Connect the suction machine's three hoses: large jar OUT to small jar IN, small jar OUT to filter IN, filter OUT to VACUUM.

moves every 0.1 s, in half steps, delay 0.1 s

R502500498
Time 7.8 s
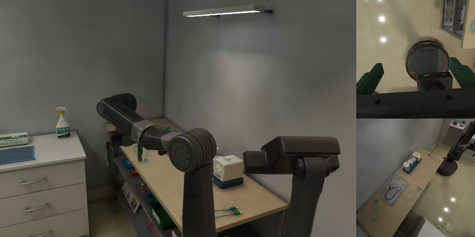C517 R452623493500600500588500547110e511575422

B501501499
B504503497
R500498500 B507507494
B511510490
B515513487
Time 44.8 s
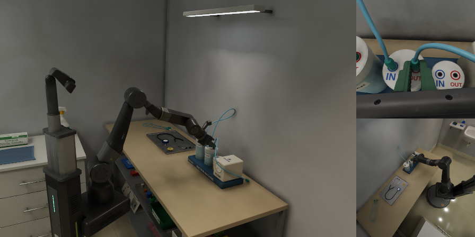C517 R561668652563565542557499418013e445585609

R498540499
R498540499
R498542499
hold
hold
R498548499
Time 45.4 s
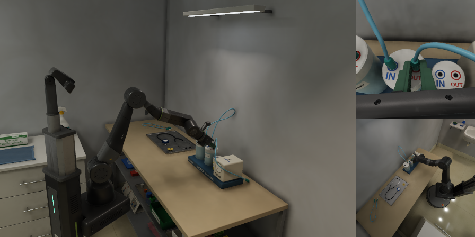C517 R561669652564564543556499417013e445585609

R498554499
hold
hold
hold
R498518499
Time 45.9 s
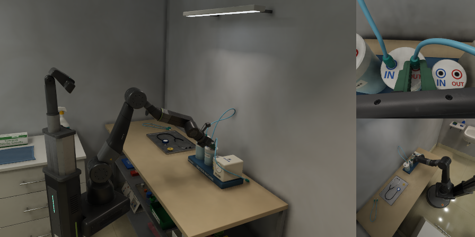C517 R561671652564564543557499418013e446585609

R499502497493500508510
R499498497494500506506
R499496497
hold
hold
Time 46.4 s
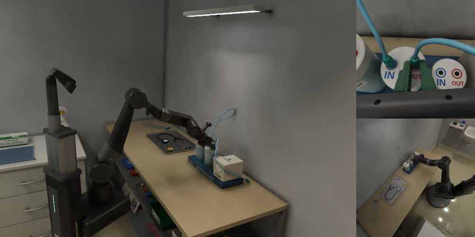C517 R561670652561567541557499418020e446585609

hold
R497496501
R501478503
R504462505
R504458505
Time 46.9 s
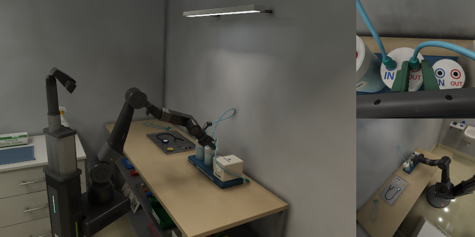C517 R562668652561568541557499418019e445585609

R503466504
R501480503
hold
hold
R497498498500498500481
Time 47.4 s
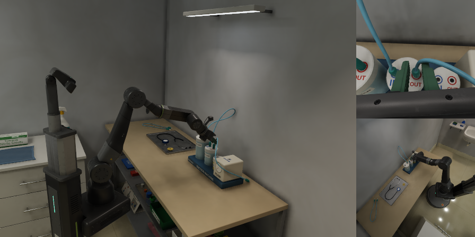C517 R563662653561568541557499418019e444584609

hold
hold
hold
hold
hold
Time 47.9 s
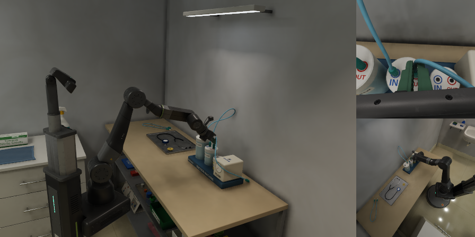C517 R563662653561568541557499418005e444584609

R498502499
R498510499
R497520501
R497526501
R497534501
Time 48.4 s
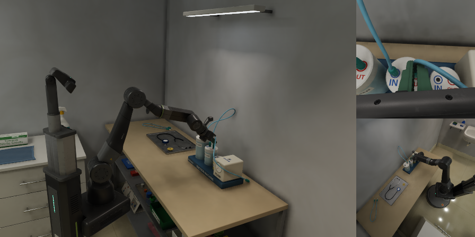C517 R563662653562566542557498418005e444584609

R498540499
R498546499
R499544502
R499544502
R499544502
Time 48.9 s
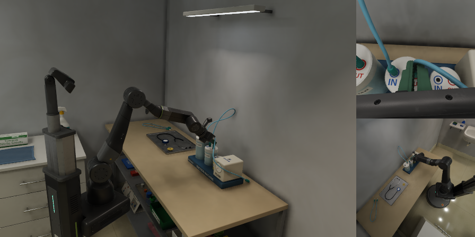C517 R563663653563564543557498418005e445584609

hold
hold
R499524502
R499504502
R499496502
R497490501
